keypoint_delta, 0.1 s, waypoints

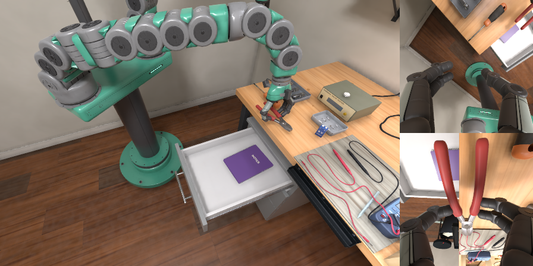R 275 521 498, 10 98 -19, 89 0 45, 41, tips 0 -30 130, 12 29 130, -12 26 131. L 226 303 811, 0 100 0, -44 0 -90, 51, tips 0 36 146, 12 -32 147, -12 -32 147. Camera 841, -3 77 64, 100 4 0

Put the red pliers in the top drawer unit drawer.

R485492497513500507487500495t500519490i500483494m500482492 L500500500502500503498500495t500497500i500501500m500501500
